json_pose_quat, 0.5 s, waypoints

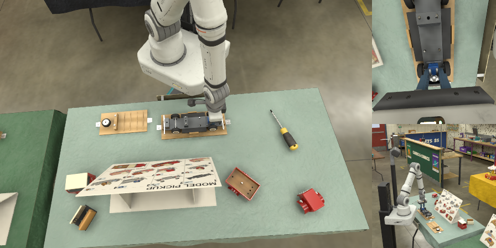R 214 317 50, 0 0 -100, -82 -57 0, 23. Base. Camera 578 463 892, -31 -25 -92, -52 85 -6
{"arm": {"position": [0.214, 0.317, 0.050], "rotation": [0.001, -0.887, 0.461, 0.000], "gripper": 0.023}, "base": [0.000, 0.000, 0.000]}

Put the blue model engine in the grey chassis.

{"arm": {"position": [0.214, 0.317, 0.047], "rotation": [0.001, -0.885, 0.465, 0.000], "gripper": 0.038}}
